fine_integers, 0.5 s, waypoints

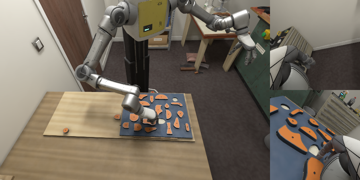R 538 -300 922, 0 0 -100, 61 79 0, 55, tips 11 2 134, 17 97 136, 7 49 68, -11 47 61. L 582 340 1162, 0 0 -100, -100 0 0, 104, tips 9 10 133, 25 -112 135, 6 -113 135, -11 -113 131. Base. Camera 892 -568 1737, -58 30 -75, 51 86 -6
53781,-30016,92222,10058,29720,12,5463,1062,206,13419,1685,9721,13562,703,4858,6760,-1086,4652,6060,58223,33970,116216,22202,-22195,-14,10370,877,989,13310,2492,-11247,13484,646,-11254,13532,-1139,-11329,13127,0,0,0

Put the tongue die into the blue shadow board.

53777,-29989,92167,10058,29720,9,6042,1029,-197,13416,1681,10090,13550,705,4820,6785,-1085,4596,6050,58210,33970,116220,22207,-22200,-3,10370,877,989,13310,2492,-11247,13484,646,-11254,13532,-1141,-11329,13127,1,1,0
